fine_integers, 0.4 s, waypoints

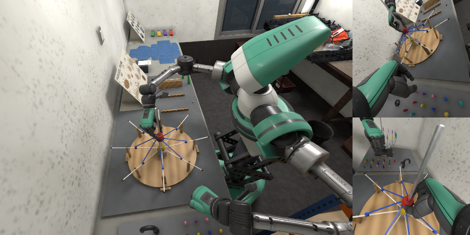R 524 17 188, -34 20 -92, 52 86 0, 14, tips 15 25 124, 15 64 126, 7 45 63, -10 43 56, -22 41 51. L 384 345 173, 0 0 -100, -56 83 0, 4, tips 15 -33 125, 15 -61 126, 7 -44 74, -10 -40 66, -21 -39 60. Base. Camera 494 516 826, -8 -68 -73, -99 14 -2
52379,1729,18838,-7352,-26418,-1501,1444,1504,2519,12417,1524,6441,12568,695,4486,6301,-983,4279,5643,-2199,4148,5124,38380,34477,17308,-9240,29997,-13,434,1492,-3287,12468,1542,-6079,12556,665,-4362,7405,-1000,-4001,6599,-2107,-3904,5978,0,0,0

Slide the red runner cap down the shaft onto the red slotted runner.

52133,1407,18724,-15989,-22736,-3434,0,1601,3976,12113,1719,4928,12158,690,4487,6286,-990,4291,5618,-2147,4160,5186,38402,34492,17324,-9240,29990,4,421,1483,-3297,12467,1520,-6069,12553,661,-4359,7344,-1007,-3994,6602,-2113,-3914,5943,-1,1,-1
